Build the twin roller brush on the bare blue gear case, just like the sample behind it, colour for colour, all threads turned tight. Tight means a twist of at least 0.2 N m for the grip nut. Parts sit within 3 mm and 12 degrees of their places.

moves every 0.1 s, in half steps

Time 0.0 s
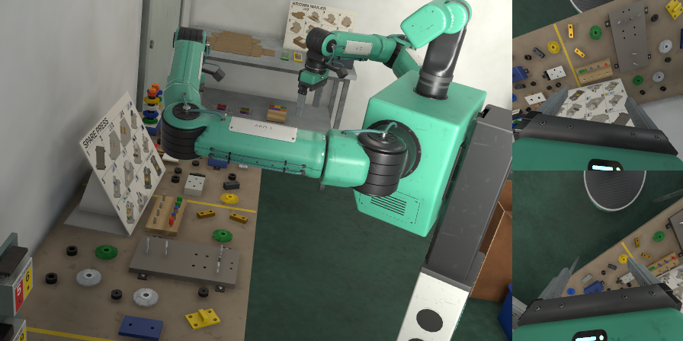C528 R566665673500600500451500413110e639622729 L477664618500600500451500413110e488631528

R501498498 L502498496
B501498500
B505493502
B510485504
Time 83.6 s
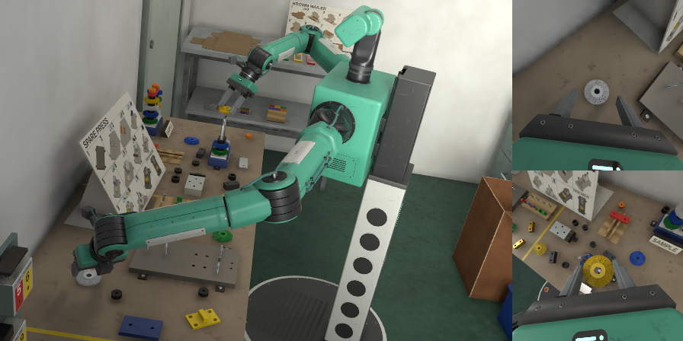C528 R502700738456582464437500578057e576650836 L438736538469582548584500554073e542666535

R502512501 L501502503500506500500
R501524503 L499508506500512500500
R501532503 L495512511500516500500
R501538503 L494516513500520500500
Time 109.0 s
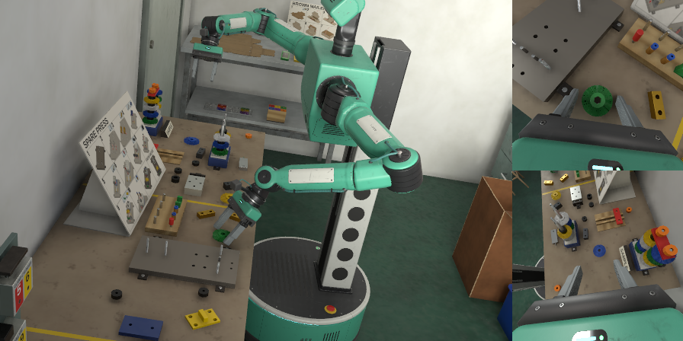C528 R476691785495582443400500508060e528653895 L513745607448582477459500591073e627667597

L501498503500500500460
L501498503500500500460
L502498501500500500460
L502498501500500500490
L502494501500500500490
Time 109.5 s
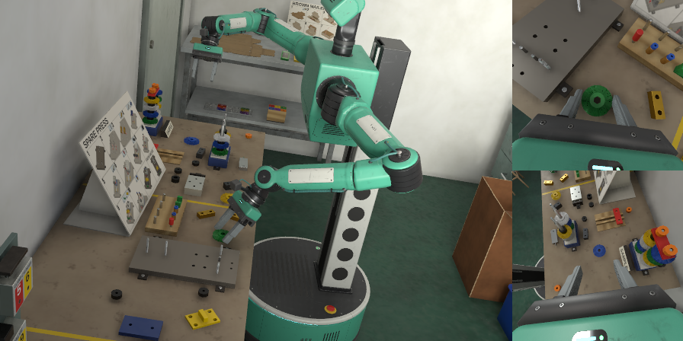C528 R476691785495582443400500508060e528653895 L513745607448582477459500591058e626667597

L501472503500500500490
L496450512500504500500
L484442537500514500500e496506500
L470442565500524500500
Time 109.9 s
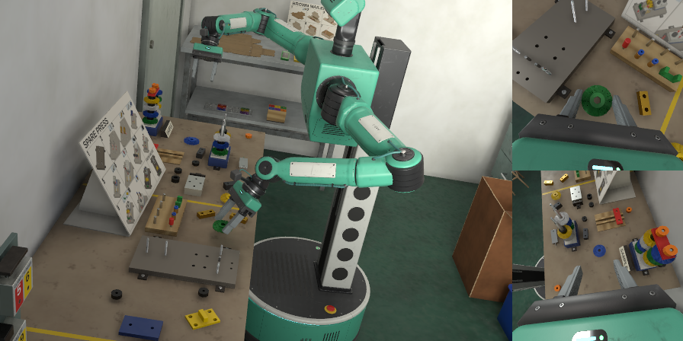C528 R476691785495582443400500508060e528653895 L512736611447582479463500593058e628667597

L459446582499530502500
L455452590500534500500
L456454592500536500500
L458454593500536500500
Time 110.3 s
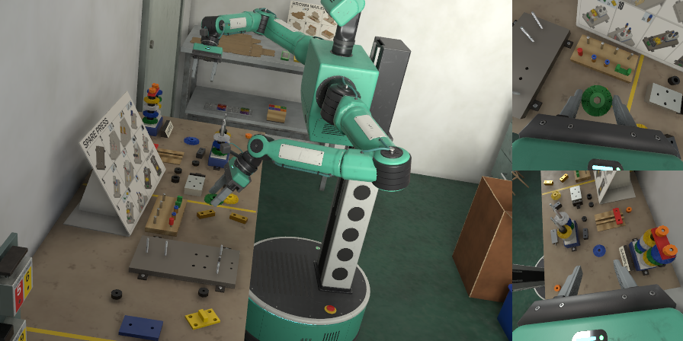C528 R475692785495582443400500508060e528653895 L502726630443582493487500599058e617666594

L458452593500534500500
L458452593502534501500
L460454594502536501500
L466454595500536500500
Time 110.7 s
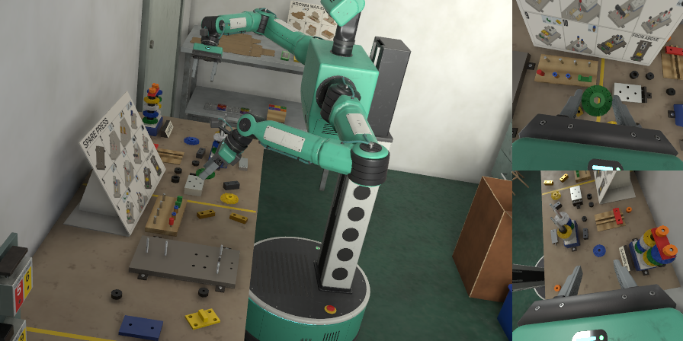C528 R476692785495582443400500508060e528653895 L493716650443582508514500599058e600664592

L474458597500536500500
L482462598502536501500
L494464598502536501500e429482507
Re499498497 L505468598502536501500e431478508
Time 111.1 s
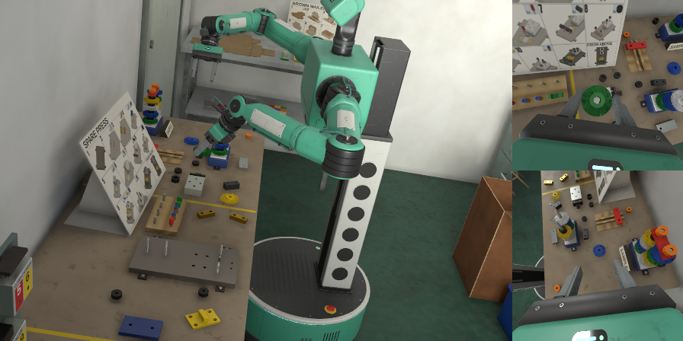C528 R476691785495582443400500508060e528653895 L489707671448582523540500591058e583661592

L514472601500538500500
L521476602500538500500
L528478601502536501500
L532480601502536501500
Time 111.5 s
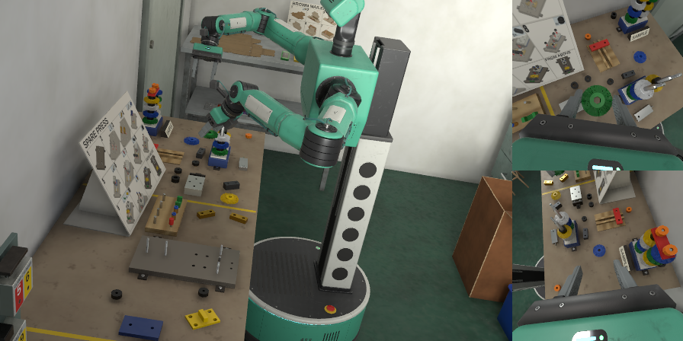C528 R476692785495582443400500508060e528653895 L493702693456582537564500577058e569656595

L532478601500536500500e422472526
L531478603500536500500
L532480601500536500500
L532484601500536500500
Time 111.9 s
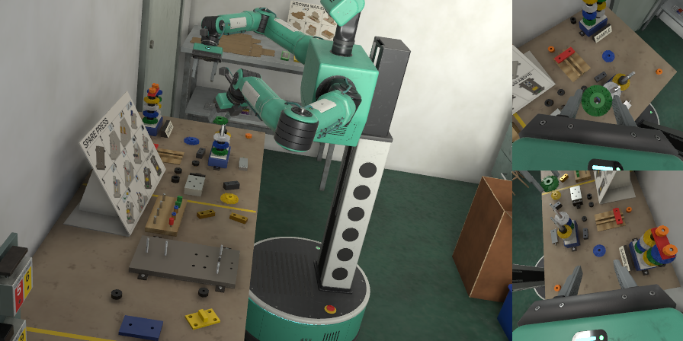C528 R476692785495582443400500508060e528653895 L500698715468582547583500556058e551651602

L524488604502530501500e406476558
L516498602502522501500e405476569
L507504584502512501500
L502508559
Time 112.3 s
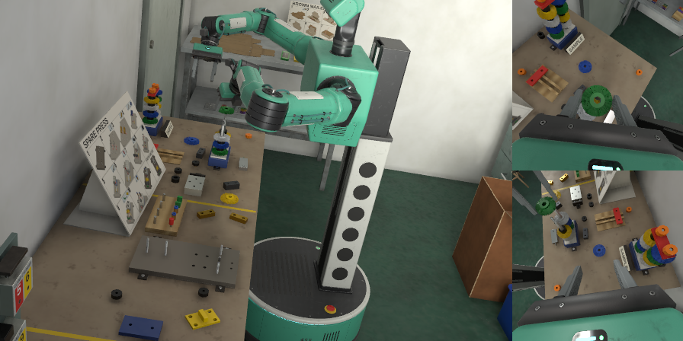C528 R475692785495582443400500508060e528653895 L503698736476582552591500541058e531646616

L503506530
L503500508500502500500
hold
hold
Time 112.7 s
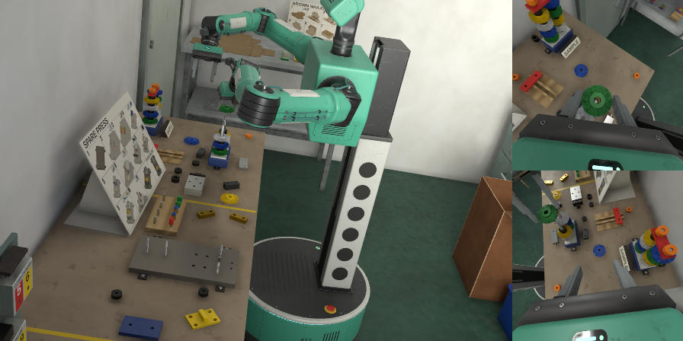C528 R476691785495582443400500508060e528653895 L503698740477582552592500540058e527646620

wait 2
L501500498
L502500496
L502500496
hold
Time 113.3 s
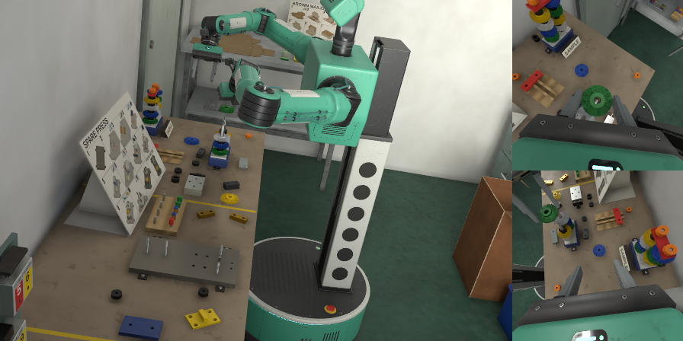C528 R476692785495582443400500508060e528653895 L503699740477582552592500540058e528646619

hold
L504510500
L506522501500498500500
L504534500
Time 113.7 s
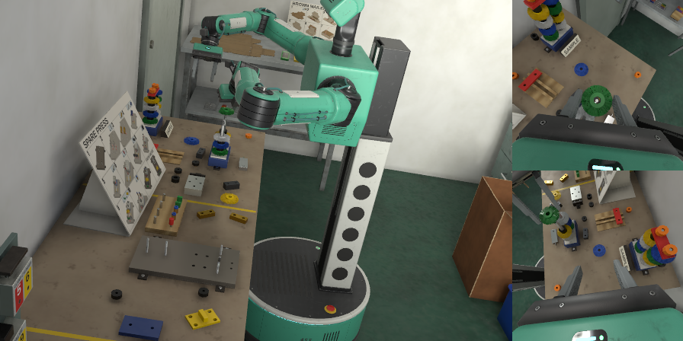C528 R476692785495582443400500508060e528653895 L504701740477582552591500541058e527648619

L503542499
L503550499e493526501
L503552499e493526501
L503544499e495526502
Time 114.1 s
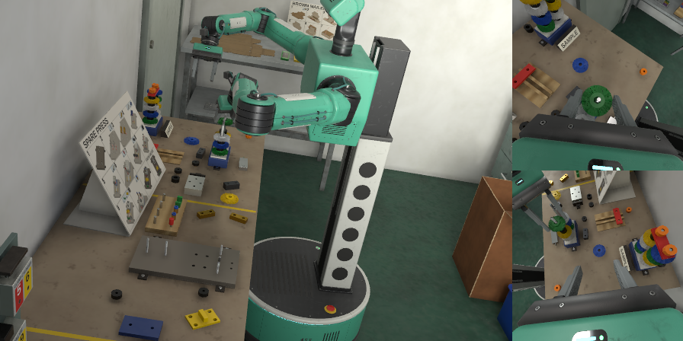C528 R476691785495582443400500508060e528653895 L504712740477582552591500541058e526654620

L503534499
L502516501
hold
L503500499
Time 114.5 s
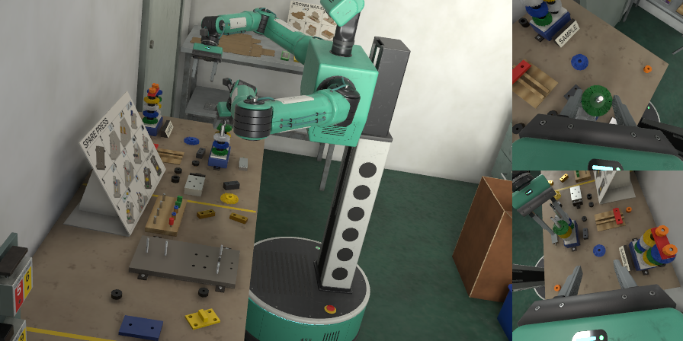C528 R476692785495582443400500508060e528653895 L504717740476582552591500541058e525657620

hold
R503498499500500500482 L503498499500500500515
hold
R502500501 L502496496
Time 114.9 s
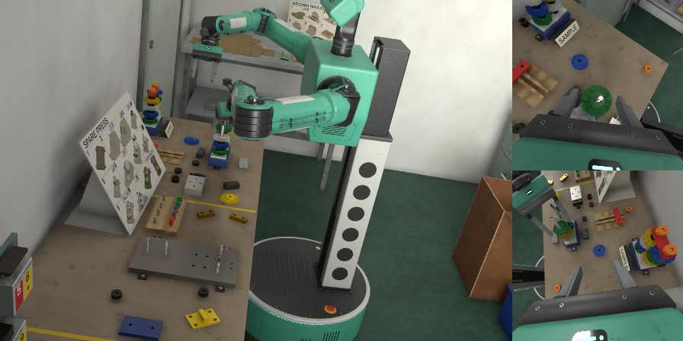C528 R476692785495582443400500508060e528653895 L504717740477582552591500541073e525657620

R496502504504492502500 L509488482
R491506509506484501500 L516478463500498500500
R487512513512476499500 L509482437500490500500
R480516517515470501500 L496492418500480500500e579498441
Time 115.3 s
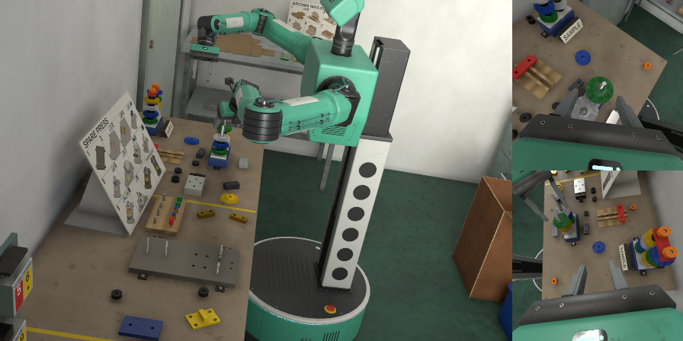C528 R473693788501584447400500497042e525653893 L505714732475582551590500544073e533656613

R478516518514468503500 L487502409500472500500e585504442
R476516521514468503500 L480508405500468500500e587512447
R478516522514466503500 L473516406500466500500e583518454
R478516522515466505500 L467524410500466500500e570516468
